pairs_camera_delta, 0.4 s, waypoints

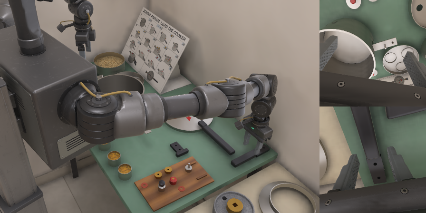R 357 155 1321, -4 78 62, -54 -54 65, 48. L -307 -211 1417, -4 78 62, -1 -62 78, 110. Base. Camera 988, 3 -78 -62

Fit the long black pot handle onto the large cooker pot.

R: position x=-1 y=+37 z=+24 rotation rx=-0.1 ry=+0.3 rz=-0.4 | L: position x=+0 y=+0 z=+0 | base forward=+0 left=+0 turn_left=+0.0
